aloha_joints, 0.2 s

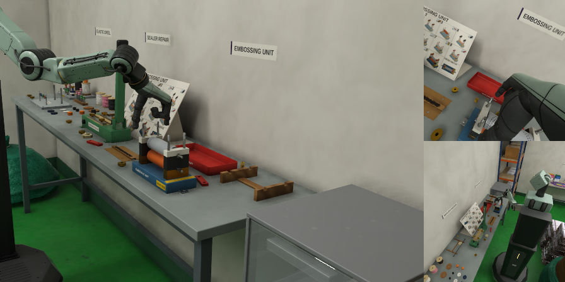R joints -32 48 55 37 -90 -49, 583 476 180, -21 0 -98, 1 100 0, 65, tips 20 -2 149, 20 114 150, 8 52 89, -13 48 79. Torso joints 688. Base. Camera 1937 -215 534, -79 55 -26, 56 83 3
[-0.554, 0.843, 0.955, 0.642, -1.573, -0.864, 0.57, 0.020, -0.002, 0.149, 0.020, 0.114, 0.150, 0.008, 0.052, 0.089, -0.013, 0.048, 0.079, 0.688, 0.000, 0.000, 0.000]

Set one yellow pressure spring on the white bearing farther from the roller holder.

[-0.550, 0.873, 0.963, 0.643, -1.608, -0.843, 0.57, 0.020, -0.002, 0.149, 0.019, 0.114, 0.150, 0.008, 0.052, 0.089, -0.013, 0.049, 0.079, 0.687, 0.000, 0.000, 0.000]
